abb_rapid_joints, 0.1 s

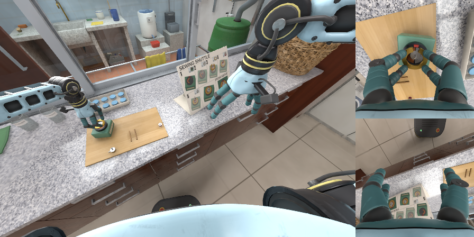R joints -13 130 37 125 -48 81 140, 351 -215 316, 0 0 -100, 0 100 0, 112, tips 19 -66 131, 19 66 131, -19 66 131, -19 -66 131. L joints 102 51 -120 78 -78 71 27, 538 346 96, -1 0 -100, 100 6 -1, 30, tips 19 23 130, 19 -23 131, -19 -23 130, -19 23 131. Torso joints 818. Base. Camera 128 -10 591, 60 -9 -79, -14 -99 0
T_ROB_R: MoveAbsJ [-13.4,130.3,36.5,125.4,-48.0,80.8,140.1], vmax, fine, tool0;
T_ROB_R: g_MoveTo 111.7;
T_ROB_R: Set_thumb [18.6,-65.9,131.2];
T_ROB_R: Set_index [18.6,65.7,131.2];
T_ROB_R: Set_middle [-18.6,65.7,131.2];
T_ROB_R: Set_ring [-18.6,-65.7,131.2];
T_ROB_L: MoveAbsJ [101.7,51.1,-120.2,78.3,-78.1,71.3,27.0], vmax, fine, tool0;
T_ROB_L: g_MoveTo 30.4;
T_ROB_L: Set_thumb [19.1,23.2,130.1];
T_ROB_L: Set_index [18.6,-23.4,130.6];
T_ROB_L: Set_middle [-18.6,-23.0,130.5];
T_ROB_L: Set_ring [-18.6,23.4,130.6];
Set_torso [818.0];
Set_base [0.0,0.0,0.0];

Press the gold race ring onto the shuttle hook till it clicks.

T_ROB_L: MoveAbsJ [101.0,50.9,-120.3,78.0,-78.2,70.7,27.2], vmax, fine, tool0;
T_ROB_L: g_MoveTo 15.3;
T_ROB_L: Set_thumb [19.0,20.2,129.3];
T_ROB_L: Set_index [18.6,-18.4,129.4];
T_ROB_L: Set_middle [-18.6,-18.0,129.3];
T_ROB_L: Set_ring [-18.6,17.4,129.4];
Set_base [0.0,-0.1,0.0];
